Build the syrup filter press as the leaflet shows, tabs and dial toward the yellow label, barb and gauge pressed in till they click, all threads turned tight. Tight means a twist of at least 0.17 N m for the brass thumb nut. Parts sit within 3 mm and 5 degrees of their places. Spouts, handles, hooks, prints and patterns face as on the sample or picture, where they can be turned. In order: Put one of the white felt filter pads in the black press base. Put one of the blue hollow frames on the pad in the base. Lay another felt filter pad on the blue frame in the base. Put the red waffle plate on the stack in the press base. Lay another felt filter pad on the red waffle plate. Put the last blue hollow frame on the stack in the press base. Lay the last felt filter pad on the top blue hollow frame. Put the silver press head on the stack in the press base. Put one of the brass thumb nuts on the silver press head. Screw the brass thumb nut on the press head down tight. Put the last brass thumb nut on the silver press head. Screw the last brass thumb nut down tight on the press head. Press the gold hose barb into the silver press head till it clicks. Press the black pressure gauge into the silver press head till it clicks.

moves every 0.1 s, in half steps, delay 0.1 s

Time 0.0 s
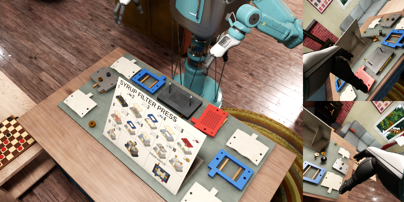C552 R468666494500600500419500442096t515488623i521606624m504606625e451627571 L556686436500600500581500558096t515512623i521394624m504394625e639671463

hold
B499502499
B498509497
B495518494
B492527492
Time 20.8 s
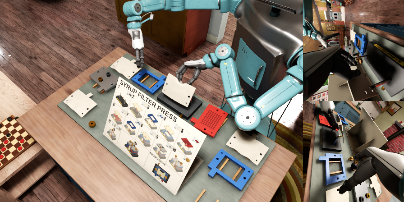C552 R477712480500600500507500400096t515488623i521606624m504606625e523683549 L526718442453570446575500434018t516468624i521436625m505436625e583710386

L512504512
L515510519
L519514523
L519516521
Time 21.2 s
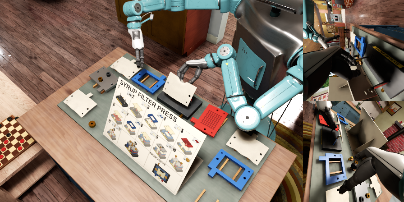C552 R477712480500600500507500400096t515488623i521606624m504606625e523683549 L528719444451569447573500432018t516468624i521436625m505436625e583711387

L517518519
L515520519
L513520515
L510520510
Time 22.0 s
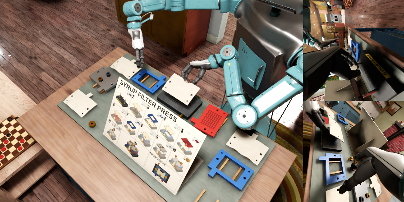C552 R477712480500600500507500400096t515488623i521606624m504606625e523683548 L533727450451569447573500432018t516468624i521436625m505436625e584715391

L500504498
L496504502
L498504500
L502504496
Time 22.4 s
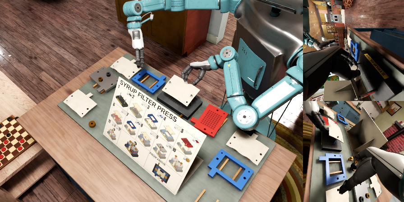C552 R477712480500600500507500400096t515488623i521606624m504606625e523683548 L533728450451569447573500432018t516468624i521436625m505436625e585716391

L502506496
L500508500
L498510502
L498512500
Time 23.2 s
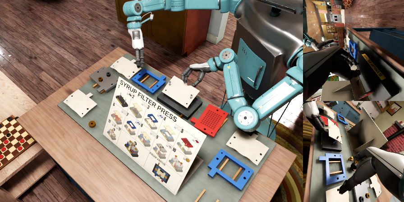C552 R477712480500600500507500400096t515488623i521606624m504606625e523683549 L533731450451569447573500432018t516468624i521436625m505436625e586717390

L500508500e498496496
L500518500
L500526500
L500530500502500498500
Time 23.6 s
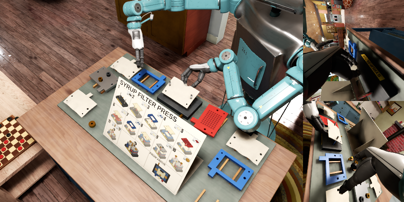C552 R477713480500600500507500400096t515488623i521606624m504606625e523683549 L533733450451569447573500432018t516468624i521436625m505436625e586717390

L500526500510500488500
L500522500523500477500
L500516500533500467500
L500510500539500463500
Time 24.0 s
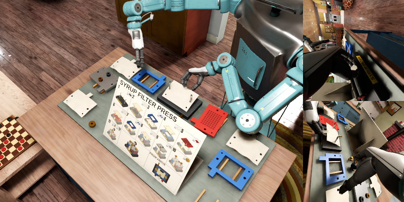C552 R477712480500600500507500400096t515488623i521606624m504606625e523683549 L534738450457577453573500432018t516468624i521436625m505436625e589719388

L500502498544500460500
L498500496546500458500
L496496496541500464500
L496498496533500471500t500494498i500504499m500502499
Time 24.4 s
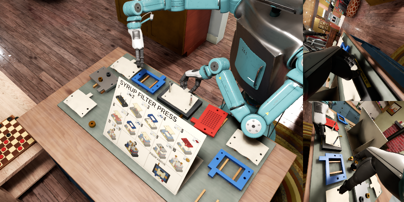C552 R477712480500600500507500400096t515488623i521606624m504606625e523683549 L535740451482596480573499432018t516468624i521436625m505436625e592721385

L498498498519500483500t500498500i500501500m500501500
Lt500501500i500499500m500499500
Lt500501500i500499500m500498500
Lt500502500i500498500m500498500
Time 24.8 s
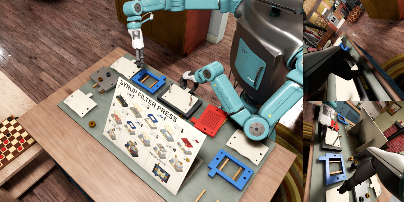C552 R477712480500600500507500400096t515488623i521606624m504606625e523683549 L535740451495600495573500432019t516470624i521435626m505435625e593721384

Lt500502500i500497500m500497500
Lt500506500i500495500m500495500
Lt499506500
Lt499505500i500497500
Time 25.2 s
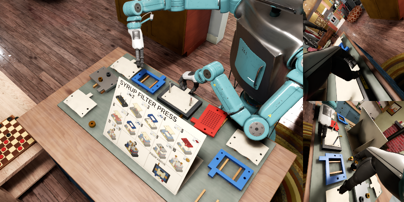C552 R477712480500600500507500400096t515488623i521606624m504606625e523683549 L535740451495600495573500432026t516472624i521432625m505432625e593721384

hold
hold
Lt500501500
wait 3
L500484500
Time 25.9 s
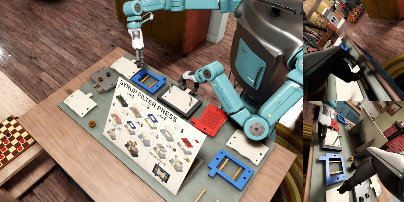C552 R477712480500600500507500400096t515488623i521606624m504606625e523683549 L535740451495600495573500432034t515478624i521429626m505429625e593721384

L500468500
L500464500
L500472500
L500484498
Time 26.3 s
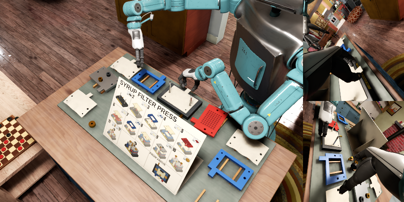C552 R477712480500600500507500400096t515488623i521606624m504606625e523683549 L535735451495600495573500432034t515478624i521429626m505429625e591719384

hold
hold
hold
Lt500502501i500497500m499499500
Lt499515502i500481499m499489501
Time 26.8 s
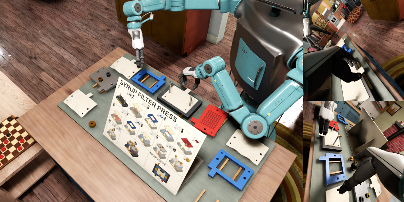C552 R477712480500600500507500400096t515488623i521606624m504606625e523683549 L535733451495600495573500432034t515478624i521429626m505429625e590718384

Lt500536497i500463494m499474499
Lt498547488i500455487m500457491
Lt499540484i500463484m500455484
Lt499525485i500477487m501470487
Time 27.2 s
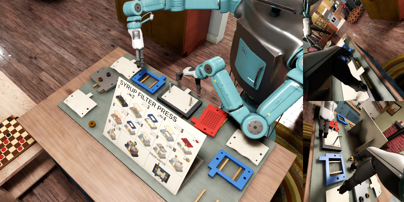C552 R477712480500600500507500400096t515488623i521606624m504606625e523683549 L535733451495600495573500432096t514518620i521387618m504394621e590718384

Lt502511491i500489492m500484490
Lt502505495m500493495
Lt501502497
L502498494500502500500t500493505i500506505m500506506
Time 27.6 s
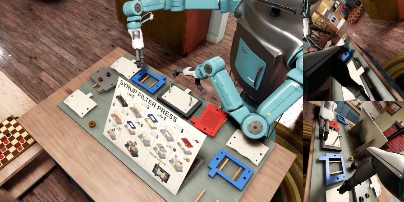C552 R477712480500600500507500400096t515488623i521606624m504606625e523683549 L535733451495600495573500432096t515535607i521371607m504371608e590718384

L511492484500508500500t500488510i500512510m500511510
L521488465500516500500t500489509m500512510
L534486445500524498500t500492505i500511508m500512508
L547488426502532498500t500495503i500504504m500506504
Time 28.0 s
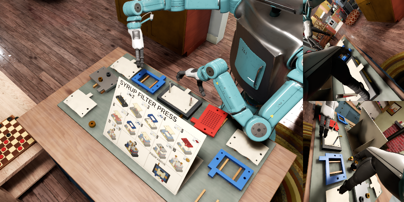C552 R477712480500600500507500400096t515488623i521606624m504606625e523683549 L538731446495600495567500426096t515525616i521381616m504381618e592717380

L560490408502538498500t500496502i500504503m500505503
L566492394500542498500t500497502i500504502
L566494390500544496500t500500501i500504502
L564496388500546496500t500502498i500506502m500503500
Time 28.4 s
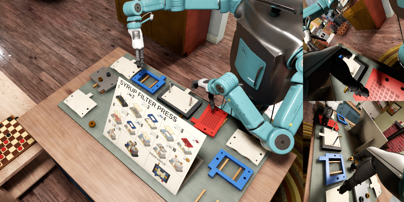C552 R477712480500600500507500400096t515488623i521606624m504606625e523683549 L550729427494600497545500410096t515519619i521387620m504388622e606714365

L564498386500546496500t500502499i500501501m500500499
L562498386500548496500t500498501i500499500m500499500
L558496384500550496500t502497501
L555496382500554496500t500497501
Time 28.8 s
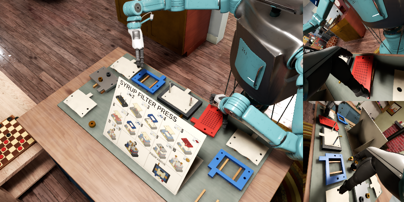C552 R477712480500600500507500400096t515488623i521606624m504606625e523683549 L563729404496600500512500401096t515520619i521389621m504388622e623708354

L551498380498556496500
L541500381498558496500e513458480
L530504383498558496500e499446480
L518510391498556496500e485450485
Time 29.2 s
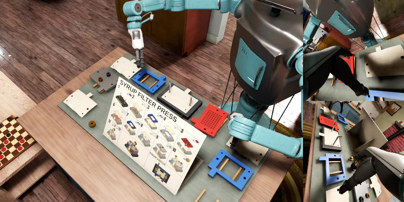C552 R477712480500600500507500400096t515488623i521606624m504606625e523683549 L573728379497600501473500404096t515518620i521388621m504387622e631701349

L506518406496550496500e472460493
L495522426496542496500e468460497
L490524442496534498500e468460497
L490520458496526498500e474468499
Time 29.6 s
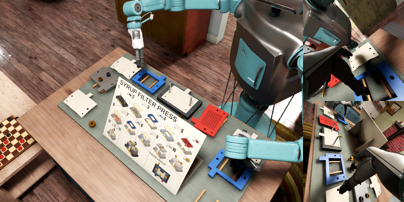C552 R477712480500600500507500400096t515488623i521606624m504606625e523683549 L574732362500600501443501418096t515518620i521388621m504387622e627691347

L493514474498516500500e482480499
L494506488498508500500e490490502
L498504494e494492500
Le498494500
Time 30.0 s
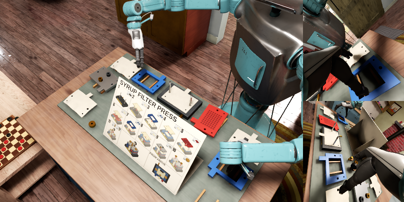C552 R477712480500600500507500400096t515488623i521606624m504606625e523683549 L573734357500600500434500425096t515518620i521388621m504387622e623687347

hold
L500500500500502500500e498490498
Le498488498
L500500500500500500500
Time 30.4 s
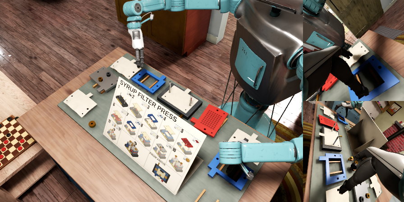C552 R477713480500600500507500400096t515488623i521606624m504606625e523683549 L573735356500600500434500425096t515518620i521388621m504387622e622685347

hold
L500500500
hold
hold
L488510490e486494503
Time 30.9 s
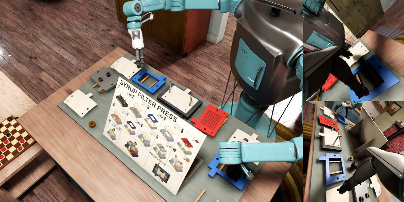C552 R477712480500600500507500400096t515488623i521606624m504606625e523683549 L573735356500600500434500425096t515518620i521388621m504387622e622684346

L477520479e472494507
L473530473e466502511
L477538477e470510511
L487536485
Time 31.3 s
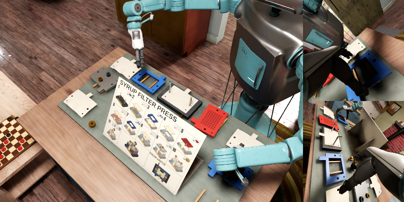C552 R477713480500600500507500400096t515488623i521606624m504606625e523683549 L568739352500600500434500425096t515518620i521388621m504387622e618684348

L494528496
L500514500
hold
L500500500
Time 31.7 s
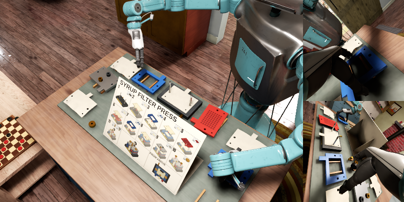C552 R477712480500600500507500400096t515488623i521606624m504606625e523683549 L567744351500600500434500425096t515518620i521388621m504387622e615686349

Lt500499501i500504502m500503502
Lt500493504i500510504m500509503
Lt500489505i500513504m500513503
Lt500489503i500511502m500512501
Lt500489501i500495498m500506500
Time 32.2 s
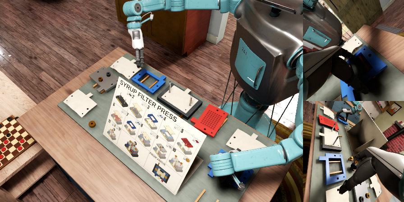C552 R477712480500600500507500400096t515488623i521606624m504606625e523683549 L567744351500600500434500425096t515513623i521397625m504396625e615686349

Lt500496501i500504501m500501500
Lt500486503i499514503m500505501
Lt500476504i499522504m500512501
Lt500470504i499521503m500512501
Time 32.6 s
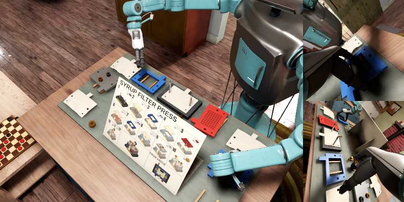C552 R477712480500600500507500400096t515488623i521606624m504606625e523683549 L567744351500600500434500425096t515510623i521399625m504399625e615686349

Lt501466504i499522501m500514500
hold
hold
L500488500i500521501
L500476500
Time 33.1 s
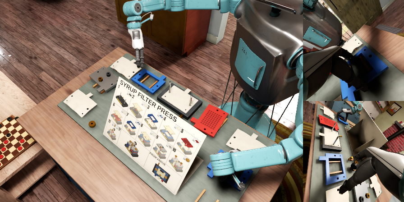C552 R477712480500600500507500400096t515488623i521606624m504606625e523683549 L567744351500600500434500425094t515510624i521401625m504401625e615686349

L504470506500492500500
L511474514500480500500
L515478525500464500500
L517480537502450500500
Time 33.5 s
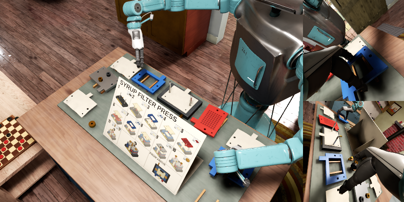C552 R477712480500600500507500400096t515488623i521606624m504606625e523683549 L569738353500600499441499419094t515510624i521401625m504401625e618684348

L512480548502440500500
L508478556500434500500
L500476564500432500500e562486490
L491474568502430500500e556482492
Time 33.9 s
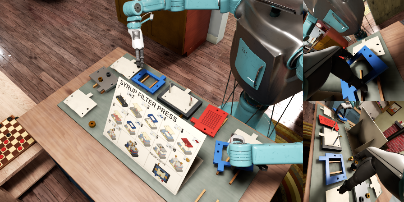C552 R477712480500600500507500400096t515488623i521606624m504606625e523683549 L571734363500600499481499402094t515510624i521401625m504401625e630683345

L483474569502430500500e544484496
L475472571502432500500e536486497
L469468573502432502500
L465468573502430502500t499466504
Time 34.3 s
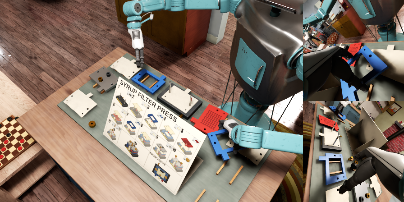C552 R477712480500600500507500400096t515488623i521606624m504606625e523683549 L567729378501600499530499405094t515510624i521401625m504401625e640680344

L459466573502430502500
L455466570500432502500
L453468568500432500500
L453470568502432500500
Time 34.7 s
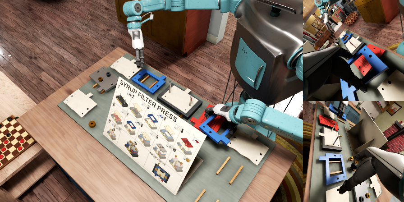C552 R477712480500600500507500400096t515488623i521606624m504606625e523683548 L558722392501600499571499430094t514510624i521402625m504401625e639678344

L456470564502430500500
L456472562500430502500e411488515
L456474558500430502500e401484522
L458478556502430502500t502466504i499520502e393484534
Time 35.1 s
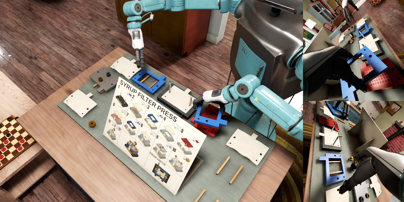C552 R477713480500600500507500400096t515488623i521606624m504606625e523683548 L549716406501600499596499472094t514510624i521402625m504401625e625677345

L462482553502430502500e388484548
L464486551500430502500e386484560
L464490549500430500500e389484570
L466496549500432500500e397484580
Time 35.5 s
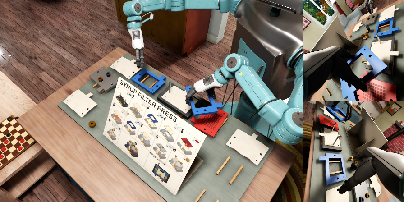C552 R477712480500600500507500400096t515488623i521606624m504606625e523683548 L541713416500600499598500522094t515510624i521401625m504401625e601673354

L470502547500436500500e413468581
L474508543500440500500e429452581
L479510535500450500500e447454572
L483512527500460502500e464464557
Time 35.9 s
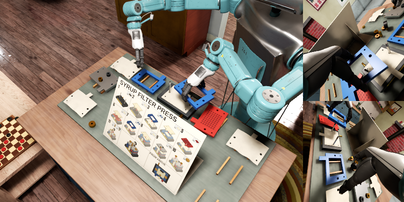C552 R477713480500600500507500400096t515488623i521606624m504606625e523683548 L535714426501600500578500562094t515510624i521401625m504401625e583667371

L489510520500474502500e479474537
L494506512500486500500e487484526
L496502506502494500500e496486512
Le500484506
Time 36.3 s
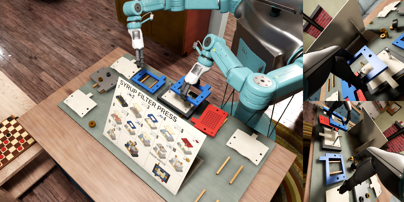C552 R477713480500600500507500400096t515488623i521606624m504606625e523683548 L533716429500600499567500574094t515510624i521401625m504401625e577661380

L500500500500498500500
Le502484504
L500500500500500500500e504478504
Lt500466504e504478504
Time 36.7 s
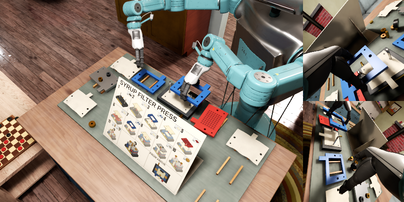C552 R477712480500600500507500400096t515488623i521606624m504606625e523683549 L533716429500600500566500575094t515510624i521401625m504401625e577658381

hold
hold
hold
hold
hold
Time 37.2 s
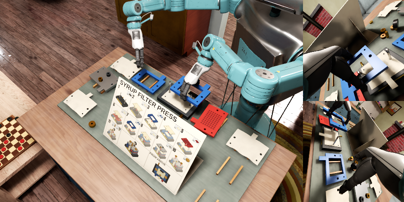C552 R477712480500600500507500400096t515488623i521606624m504606625e523683549 L533716429500600500566500575094t515510624i521401625m504401625e577656382

L490500510
L477502521500500498500
L469504529
L467504531500500498500
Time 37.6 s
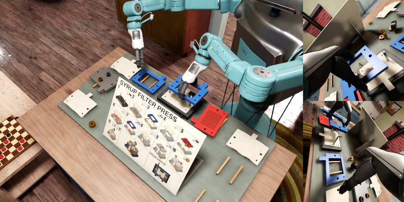C552 R477712480500600500507500400096t515488623i521606624m504606625e523683549 L530716432501600500566500575094t515510624i521401625m504401625e576656384

L469506531500500498500
L471508527
L481510515
L494512506
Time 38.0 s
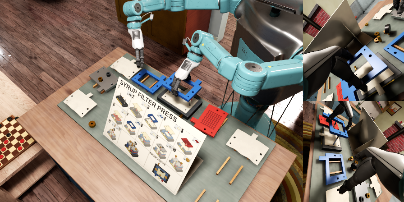C552 R477712480500600500507500400096t515488623i521606624m504606625e523683549 L523718438502600500566499575094t515510624i521401625m504401625e572658392

L500510500t499466503i500520501m501513500
L500508500
L500506500
L500506500
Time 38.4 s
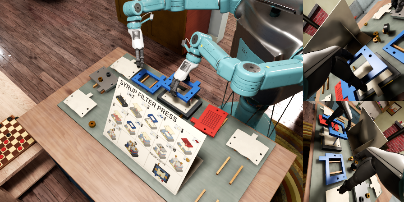C552 R477712480500600500507500400096t515488623i521606624m504606625e523683549 L523720438502600500566499575094t514510624i522401625m504401625e571659392

hold
hold
L500498500500500498500
hold
Lt501466504
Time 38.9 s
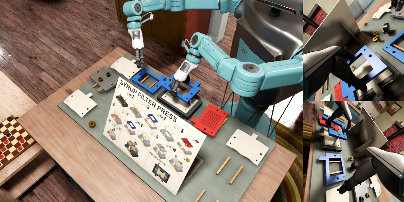C552 R477712480500600500507500400096t515488623i521606624m504606625e523683549 L523721438502600500566499575094t514510624i522401625m505401625e571660392

L500506500
L500518500
L500530500
L500534500e498512502
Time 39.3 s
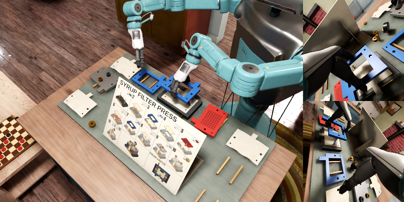C552 R477712480500600500507500400096t515488623i521606624m504606625e523683549 L523722438503600500566498575094t514510624i522401625m505401625e571661393

L500536500
L502536500
L502538500
L500534500t502466504i499519502m499513500
